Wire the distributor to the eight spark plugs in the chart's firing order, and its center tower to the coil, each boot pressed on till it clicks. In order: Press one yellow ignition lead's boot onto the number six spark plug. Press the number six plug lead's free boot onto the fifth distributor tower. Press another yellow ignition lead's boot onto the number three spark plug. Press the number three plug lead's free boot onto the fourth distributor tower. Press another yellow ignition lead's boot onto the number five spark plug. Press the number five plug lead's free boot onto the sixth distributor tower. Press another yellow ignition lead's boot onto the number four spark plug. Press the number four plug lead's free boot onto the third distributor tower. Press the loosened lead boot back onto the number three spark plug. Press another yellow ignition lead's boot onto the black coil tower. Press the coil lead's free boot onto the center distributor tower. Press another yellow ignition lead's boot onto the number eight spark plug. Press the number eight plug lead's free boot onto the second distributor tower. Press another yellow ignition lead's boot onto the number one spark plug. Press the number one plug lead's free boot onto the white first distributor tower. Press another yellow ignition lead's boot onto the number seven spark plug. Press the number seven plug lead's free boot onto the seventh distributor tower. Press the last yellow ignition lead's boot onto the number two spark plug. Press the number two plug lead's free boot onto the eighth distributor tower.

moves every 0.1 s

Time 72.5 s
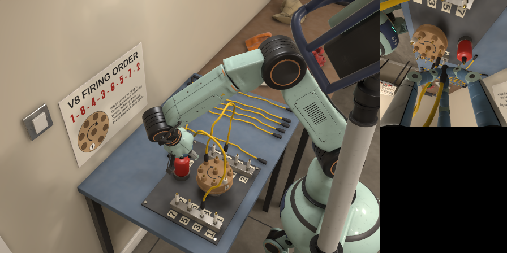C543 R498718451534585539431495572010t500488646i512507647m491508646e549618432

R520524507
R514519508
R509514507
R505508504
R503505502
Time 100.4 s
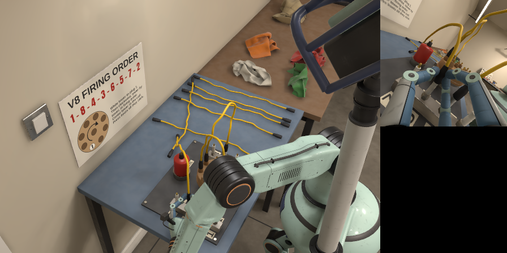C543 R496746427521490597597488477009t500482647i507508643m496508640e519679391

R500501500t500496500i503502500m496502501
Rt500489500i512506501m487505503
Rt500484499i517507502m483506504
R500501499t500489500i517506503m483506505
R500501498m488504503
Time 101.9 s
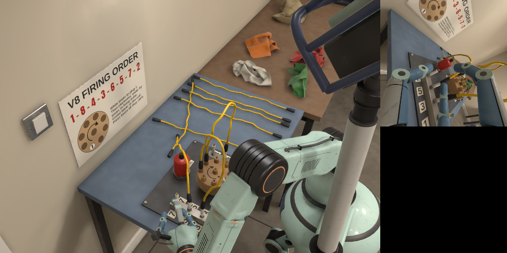C543 R482733407471516594583455533048t500468647i527516646m473516646e533654382

R480471487492475484500
R478470489493475485500
R476467489495474485500
R475465490497473486500
R474464490499472488500
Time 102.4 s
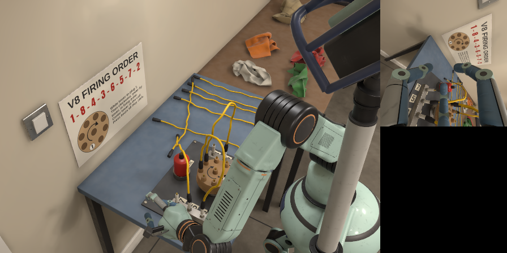C543 R469716400438538569541441570048t500468647i527516646m473516646e546628394

R473463491501471490500
R472461492503471492500
R470459493506471493500
R468458495509472495500
R468458496511472497500
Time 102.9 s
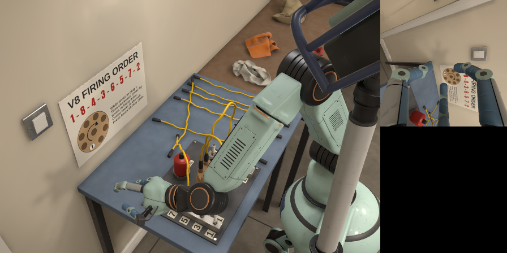C543 R452694395416543533493430571048t500468647i527516646m472516646e558613411

R468458497513473499500
R467457499515474501500
R466457501517476502500
R467457503519477504500
R467457506521478505500
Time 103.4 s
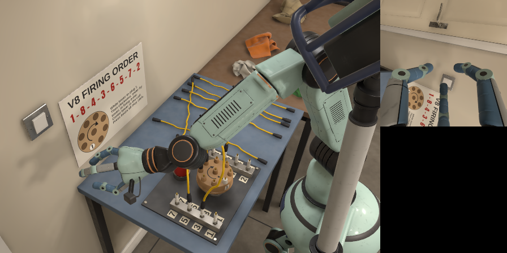C543 R434671394406535504468412534048t500468647i527516646m472516646e563609421

R467458510522481506500
R469462515522483506500
R472469522522486505500
R476474528523489505500
R479476531524490504500
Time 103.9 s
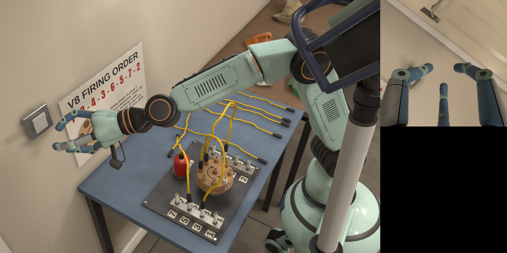C543 R419653405405529491473405484048t500468647i527516646m472516646e561610427

R482478534525491503500
R485480537525492502500
R487482540526493501500
R489483543527493501500
R493484546527494499500
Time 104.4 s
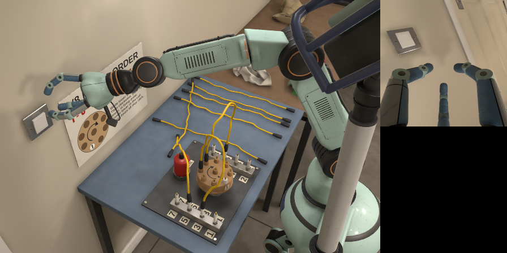C543 R412643427406533491480426436048t500468647i527516646m472516646e557612433

R496486549527495498500
R499487554528496497500
R502488557528497496500
R505495556526499494500
R508503553524500492500
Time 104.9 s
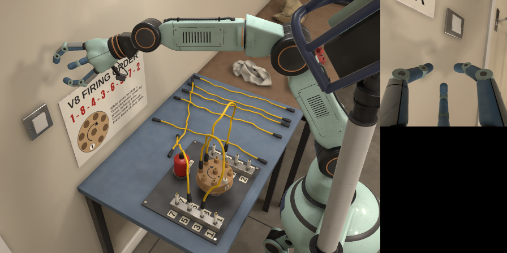C543 R414638458410543505480469407048t500468647i527516646m472516646e556613440

R511509550522500491500
R513512549521500490500
R514515548519501490500
R515517547518501489500
R517519544517501488500
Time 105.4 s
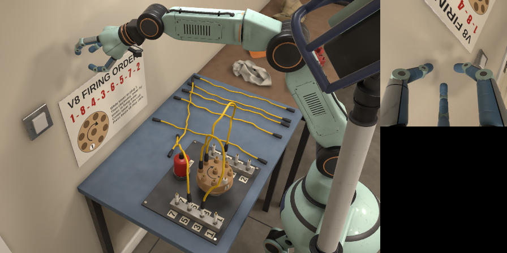C543 R423646485420555523479510403048t500468647i527516646m472516646e556615445

R519521544517502487500
R521524542516502486500
R522526540515502486500
R523528536513502486500
R525530533512501485500
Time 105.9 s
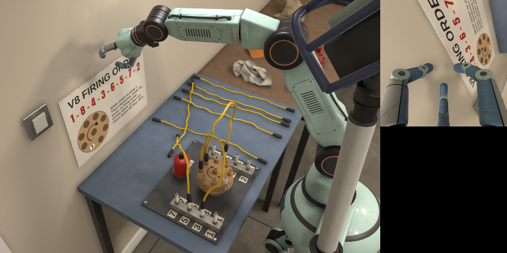C543 R436660507437566541484541410048t500468647i527516646m472516646e556615449

R527532529511500484500
R529535524509500484500
R530537518507500485500
R530539513505500486500
R531540508502501487500
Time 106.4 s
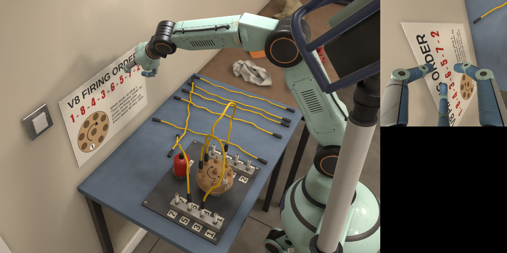C543 R453681518456575550499555417048t500468647i527516646m472516646e557615451

R531542504500501487500
R530542499498501488500
R529543495496501489500
R528544493496501490500
R527545492495501490500
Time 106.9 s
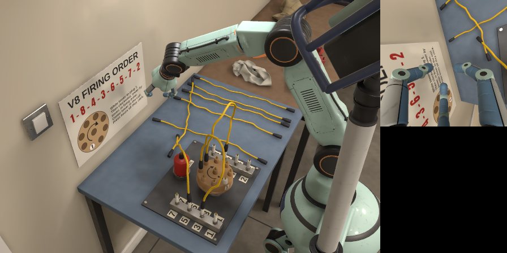C543 R470705516474585546508550414048t500468647i527516646m472516646e557615452

R525546491495501489500
R523546491495501489500
R520547493495500490500
R517548495495500490500
R512536497497501493500
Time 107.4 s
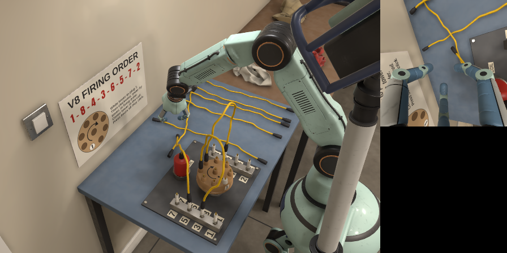C543 R481728512489592539516540410048t500468647i527516646m472516646e550621456

R505516498
R501503499500500499500
hold
hold
R502511501499500498500
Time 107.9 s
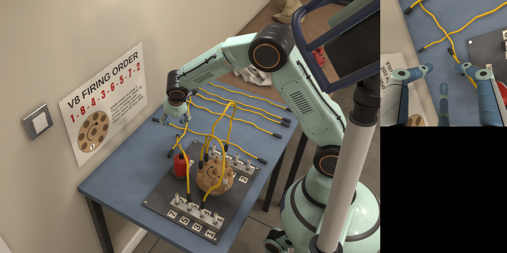C543 R482733511493592538516539409048t500468647i527516646m472516646e549623457

R506529502497500496500
R506538504497501495500
R504536506498501496500
R502529507
R501522506500500499500
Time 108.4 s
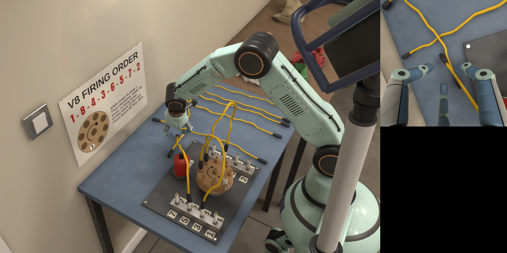C543 R485751514499594534518534408048t500468647i527516646m472516646e541632463

R501516505
R500510503
R500505502500501500500
hold
R500500500500500500500
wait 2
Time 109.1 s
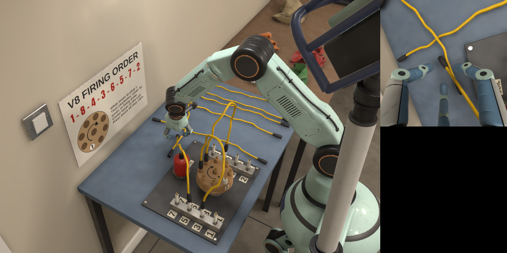C543 R485755515500594534518534407048t500468647i527516646m472516646e539636464

R501501503498494503500t500505500i496498500m503498500
R502503506497489505500
R503508508497487506500t500505500m503498500
R502512509497488506500t500501500i500500501m501499500
R502516508498493504500t500506498i493496498m507496498
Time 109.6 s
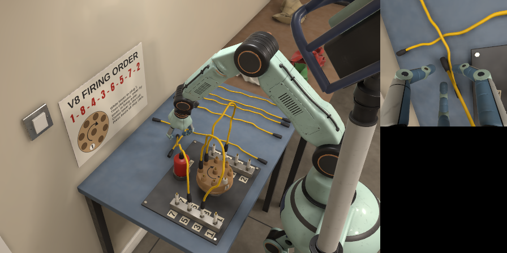C543 R485758518487595529531531410040t500473647i524514646m475514646e542635468

R502517505t500501500i499499500m502499500
R502514503t500506498i492495497m507496498
R502509502t500498501i501501501m498501501
R501505501i502501501m499501501
hold
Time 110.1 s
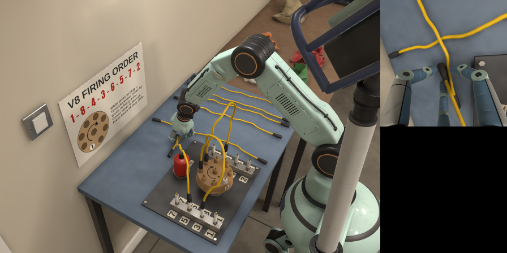C543 R486765520485595528532531411033t500475646i520512646m479512646e541638471

hold
hold
hold
R502499502494496503500t500505500i496498500m504498500
R504498504490493506500
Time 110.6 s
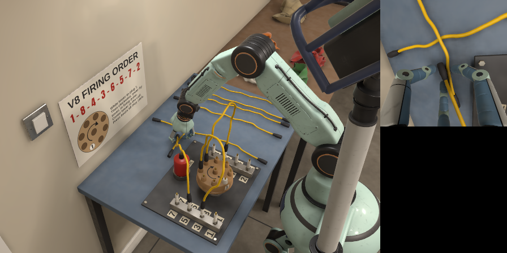C543 R486765520484595526533530411036t500474646i522513646m478513646e542638472

R503498505493495505500t500505500i496498500m504497500
Rt500505500i496497500m504497500
Rt500505500i496497500m504497500
Rt500505500i496497500m504498500
Rt500505500i496498500m504498500
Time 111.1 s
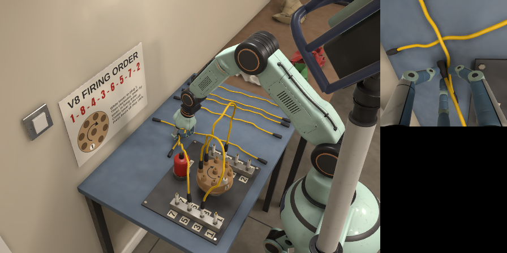C543 R487764520478596517537525410021t500482646i516509647m484509647e544638475

Rt500505500i495498500m504498500
Rt500505500i495498500m504497500
Rt500505500i495497500m504497500
Rt500499500i500500499m505497500
Rt500505497i493496496m507496496
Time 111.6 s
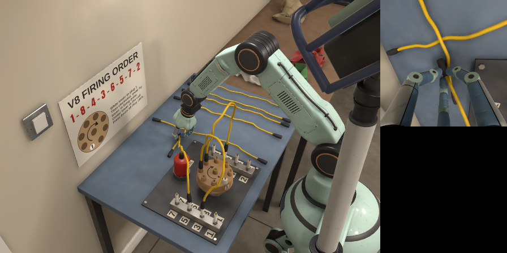C543 R487764521477596517537525410011t500488647i512507648m487507648e544638475

Rt500507497i490494495m510495495
Ri490495496
Rm508496496
hold
Ri492495496m508496496
Rt500498499i498499498m501500498
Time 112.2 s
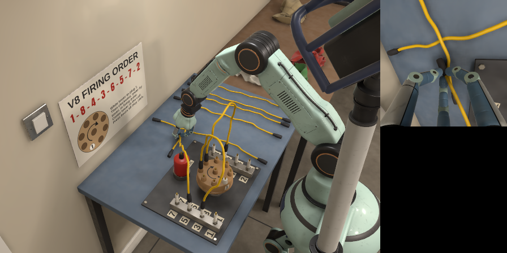C543 R487764521477596517537525410009t500489647i511506647m489506647e544638475

Rt500485500i510506499m489507499
Rt500480500i519511500m481512500
Rt500477500i520512500m480512500
R500499500t500486500i513508500m487508500
hold
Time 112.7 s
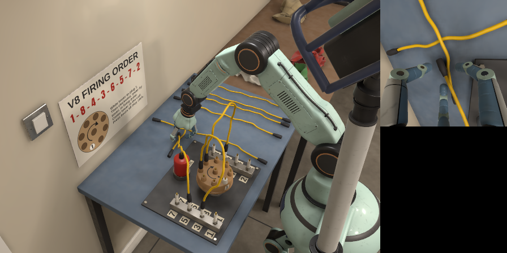C543 R487764521477596517537525410055t500464647i530517646m469518646e544638475

Rm499501500
hold
R500499500
R500497499
R501493499
R503490498
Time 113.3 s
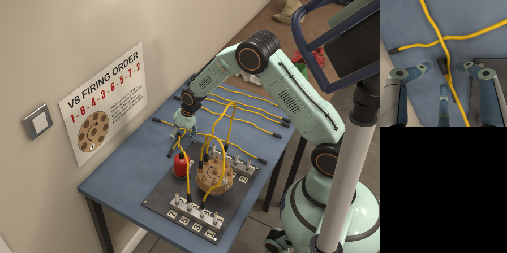C543 R487763520477596517537525410056t500464647i531518646m469518646e544636474

R504486497
R504483497
R504483497
R504485498
R503489498
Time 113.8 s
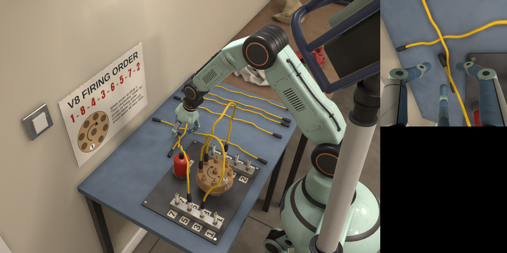C543 R489755519477596517537525410056t500464647i531518646m469518646e549630471

R501493499
R500497499
R500499500
hold
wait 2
R498504500504501499500t500512500i490494500m510494500
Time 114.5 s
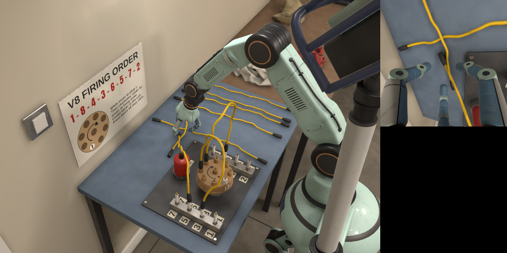C543 R490752518478596517537524410056t500464647i531518646m469518646e549629470

R496507499509503498500
R494510498511504498500t500512500i490494500m510494500
R493512498513504498500t500504499i496498499m505497499
R493514499512503498500t500502500i499499500m502499500
R494516503509502499500t500506498i493496498m507496497
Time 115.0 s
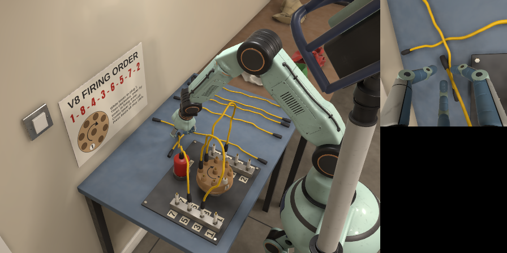C543 R487758519483591537533540415032t500476646i521512646m480512646e543633467

R497518506505502499500t500501501i499500501m501499501
R500517507t500505498i494497498m506496498
R501515506501500500500t500498501i502501501m498501501
R502511505
R501506503
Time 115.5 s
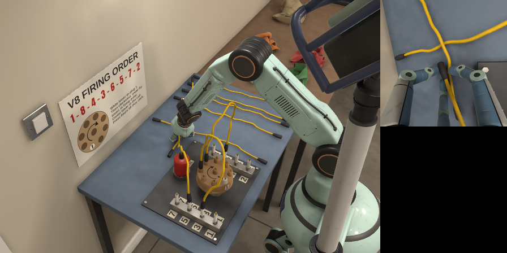C543 R487766522484590541532544416026t500479646i518511646m482510646e538639469

R500503501
R500501500
hold
hold
hold
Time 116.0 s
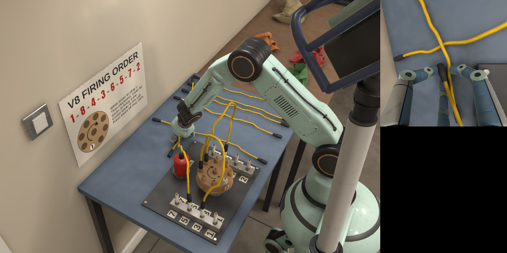C543 R487767522484590541532544416028t500478647i519511646m481511646e538640470

R499500501500501500500t500505500i496498500m503498500
hold
R499500501501501500500t500505500m504498500
Rt500505500i496498500m504498500
R500500500500500500500t500500499i496497500
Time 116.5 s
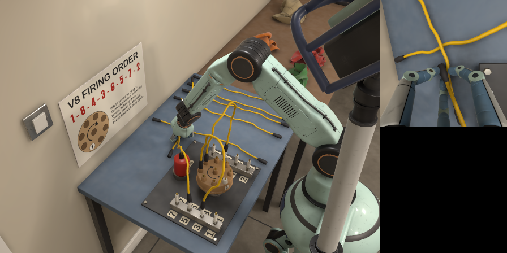C543 R487767523485589542531545416020t500483647i516510647m485509646e538640469

Rt500499499m504498500
Rt500499500i496496500
Ri500499500m504498500
Rt500504498i494496496m506497497
Rt500515493i481489488m518490489
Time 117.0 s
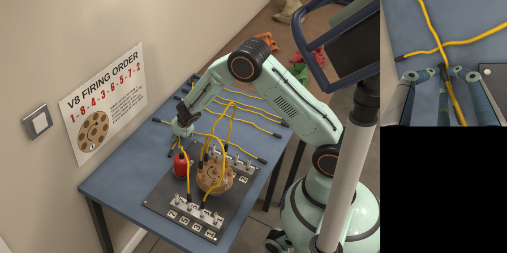C543 R487767522485589542531545416016t500482647i513508647m487507647e538640470

Rt500523487i472484479m527485480
Rt500518491i477486485m521488486
Ri478487485
Rm520490487
hold
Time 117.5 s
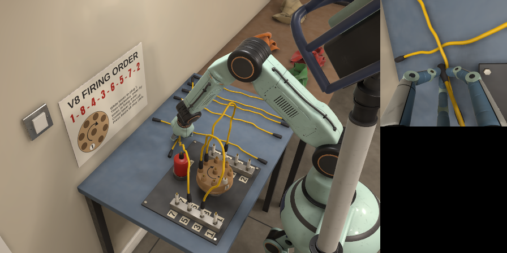C543 R487767523485589542531545416011t500485646i511507646m490504645e538640470

hold
R500496500
R498491502500499502500
R488483511499495510500
R478478519496491518500
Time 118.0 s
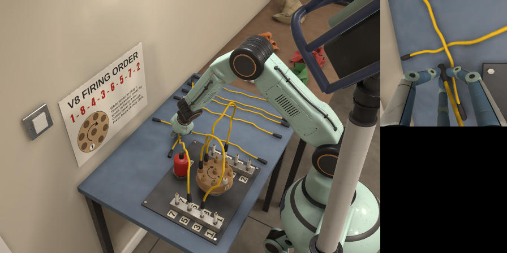C543 R484763524478588541531547417010t500485645i511507646m490504645e540638470

R481476517493489519500t500517491i477486484m522489485
R488477509490488517500t500520489i474484481m524488482
R497477501487488514500t500522487i472483478m527487479
R509481493484487509500t500523486i471482476m528486478
R520484488482487504500
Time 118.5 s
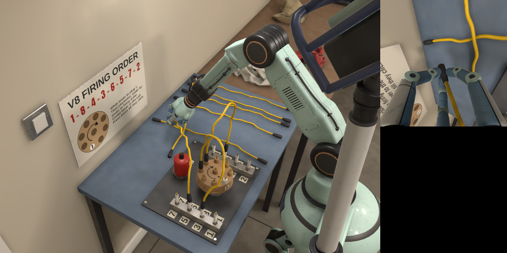C543 R479751527447583516537539416010t500486645i511507646m490504645e551633477

R525485486481487500500i471482477
R517483490481484497500
R505481495481481494500
R499480496484480489500
R497479494488480484500
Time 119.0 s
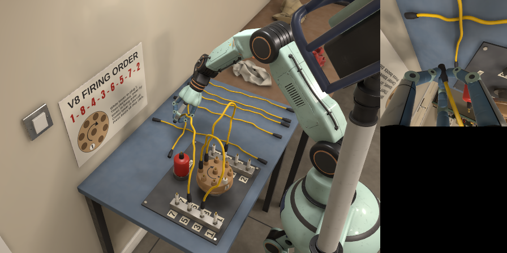C543 R485741520456585472563508423009t500486645i510508646m489503645e555635484

R497476488493482480500
R496474482496484478500
R497473474499488480500
R501475467500491484500t500522487i473481477m529488478
R509477462498493489500
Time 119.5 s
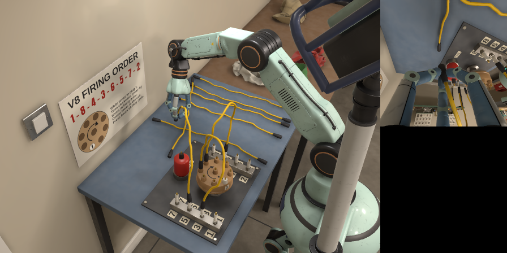C543 R485728509496591460578477441009t500486645i510508646m489503645e547638479

R517481460496495492500
R525486461495497493500
R532490463495498493500
R537493466494499493500
R539496469494500493500
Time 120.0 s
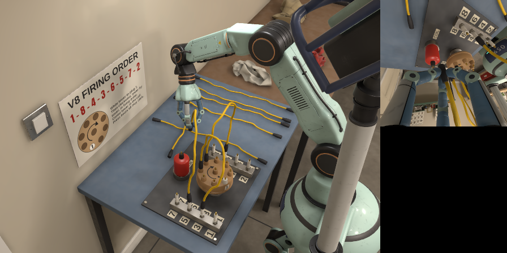C543 R500721487510587452577463448009t500486645i510508646m489503645e553625469

R538501471495500493500
R535506471495500494500
R529510473497500496500i473480477m530489478
R522512477498500498500
R516512481
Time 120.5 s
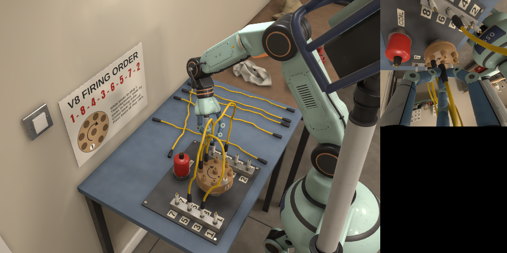C543 R517723473517583447573453450009t500486645i510507646m490503645e559618463

R510510487t500520488i475482480m527491481
R506507492500500499500
R503504495i475481480
Ri474483480m526488482
hold
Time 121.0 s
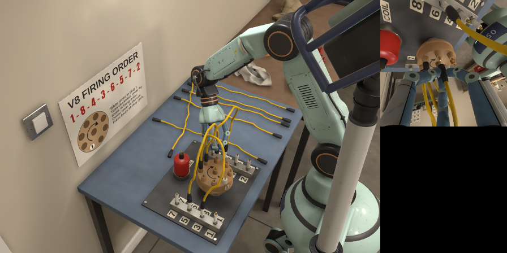C543 R521728467517582446572452450009t500486645i511507646m490503645e559617462

R500500500
Rt500515492i479486485m520491487
hold
hold
hold
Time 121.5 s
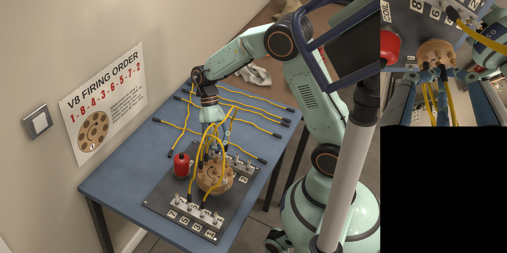C543 R521728467517582446572452450010t500486645i510508646m489503645e559617462

R501502500504500501500
R501504499507500502500
R501504499508500502500
R501504499508500502500
R501504499
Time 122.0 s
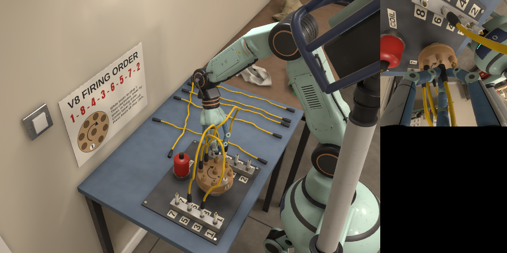C543 R521730468515588456574460445010t500485645i510508646m489503645e562615458

R501505498
R500504497
R500503496
R500503496
R500503497
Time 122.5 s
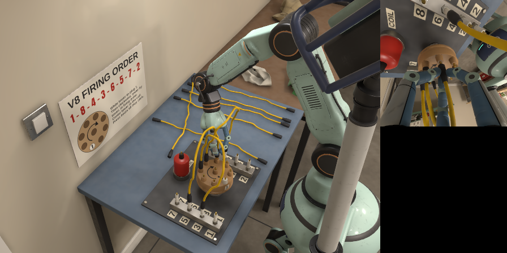C543 R521732466515589457574461445010t500485645i510508646m489503645e561615458

R500503499
R500504500
R500506501
R500508501t500518490i477485483m524490484
R500510500t500520488i474483479m526488481
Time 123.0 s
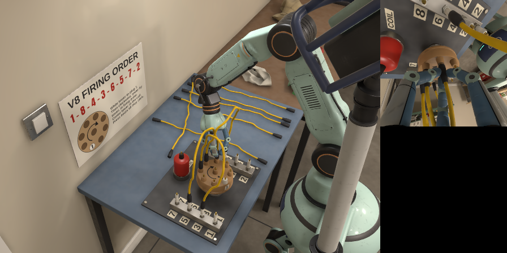C543 R521733466515589456574461445010t500486645i510508646m489503645e560616459

R501511500501500500500t500522487i472481477m529487478
R501509500
R501506499t500520488
R501504499i475479478
R501502499
R501502499
hold
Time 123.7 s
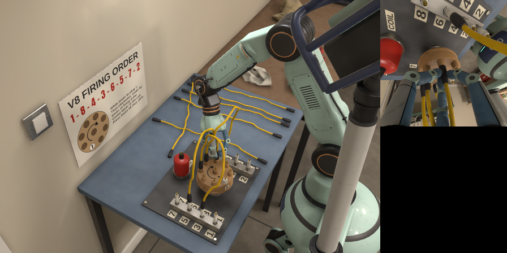C543 R521735466515589457574461445009t500488644i507510645m488502645e560616459

hold
R501500499
R501498499
R501498499
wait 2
R501500500t500517490i477483481m525490482
R501501500t500502497i494493493m509499494
Rt500484502i515505501m488511501
Rt500478502i523509502m481515502
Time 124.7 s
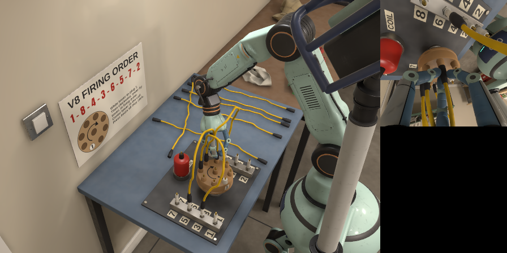C543 R521735466515589457574461445013t500484644i510510644m486502644e560616459

Rt500476502i525510502m478517502
Rt500488501i515506501m482515501
R499499500t500497500i506502500m488511500
R499497501
R497495505i499500500
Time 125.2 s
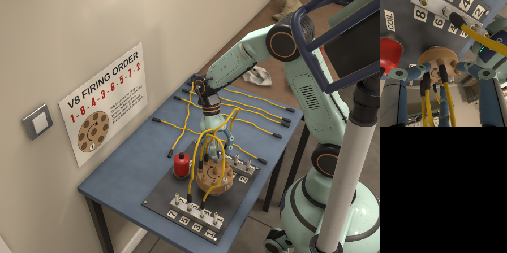C543 R521735466515589457574461445062t500463647i532518646m464522646e560616459

R493492510500501500500m499501500
R486490517499504501500m501499500
R480489524499506502500m503498500
R473490531498510504500m504497500
R468493536497515505500m503496500
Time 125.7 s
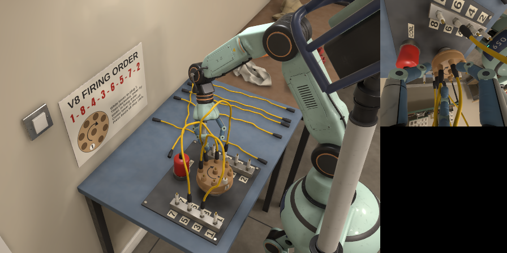C543 R512730477508589455569463439060t500464646i531518646m466524646e559619463

R464498539496519506500m502494500
R463502538496521507500m502495500
R464504538496522509500
R465505538496523510500m502499500
R466505540496523510500
